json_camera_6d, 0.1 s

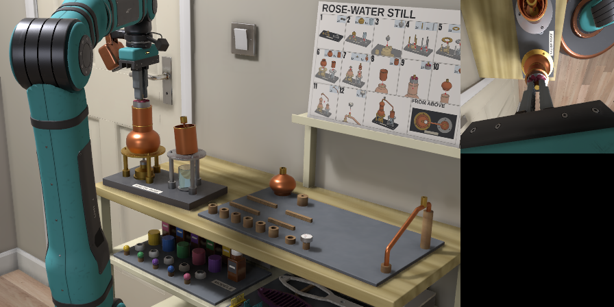R -228 -152 1690, 0 95 30, -46 27 -85, 10. Camera 598, 0 -96 -29
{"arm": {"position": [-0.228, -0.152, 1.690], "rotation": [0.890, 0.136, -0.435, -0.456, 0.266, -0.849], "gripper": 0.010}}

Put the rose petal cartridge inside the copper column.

{"arm": {"position": [-0.227, -0.145, 1.692], "rotation": [0.890, 0.137, -0.435, -0.456, 0.267, -0.849], "gripper": 0.000}}
